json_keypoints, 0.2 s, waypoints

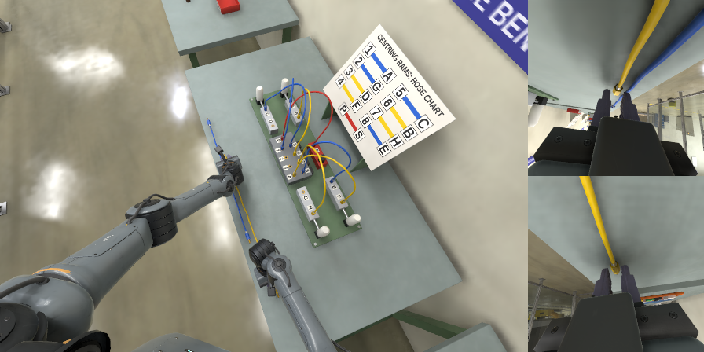R 156 -44 29, -45 -37 -81, 63 -77 0, 20. L 592 309 29, 54 44 -71, -63 78 1, 20. Base. Camera 214 16 970, 35 11 -93, 29 -96 0
{"right": {"points": [210.6, 0.6, 126.4, 143.9, -28.2, 28.8, 169.0, -58.8, 28.7]}, "left": {"points": [526.9, 255.3, 114.5, 579.7, 324.1, 29.1, 604.6, 293.3, 28.9]}, "base": [0.0, 0.0, 0.000]}

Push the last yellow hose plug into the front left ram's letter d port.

{"right": {"points": [209.7, 0.4, 120.3, 143.0, -28.5, 22.7, 168.0, -59.1, 22.7]}, "left": {"points": [527.7, 253.5, 109.7, 581.1, 322.4, 25.0, 606.0, 291.7, 24.9]}, "base": [0.2, -0.2, 0.000]}
